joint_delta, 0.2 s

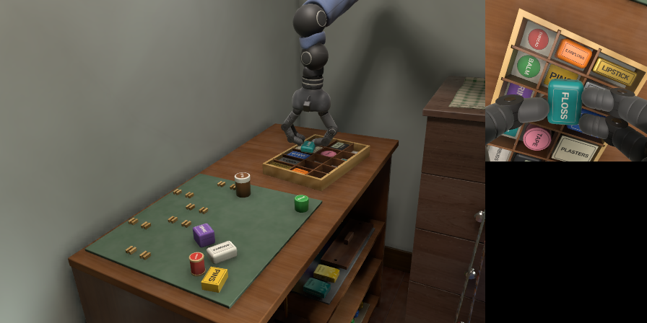R joints 93 53 -116 121 -67 -15 155, 614 -302 101, 7 0 -100, 100 0 7, 31, tips 0 -29 159, 15 25 160, -15 25 160. Torso joints 787. Camera 321 902 597, 36 -84 -40, -93 -36 -7

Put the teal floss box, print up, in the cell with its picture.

R495570491550490469582485t500505498i500495498m500495498 T501
